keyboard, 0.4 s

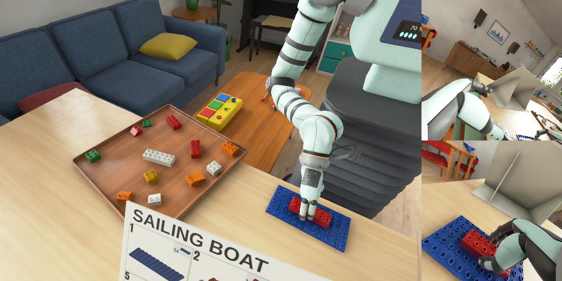R 248 520 284, 19 97 -13, -53 -1 -85, 26, tips 13 21 104, 17 59 105, 4 59 105. L 562 397 112, -89 16 43, 43 -5 90, 81, tips 13 10 103, 18 -89 104, 3 -89 105. Base. Camera 549, 0 70 71, 100 0 0

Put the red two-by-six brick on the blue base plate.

R> d1 f2 x14
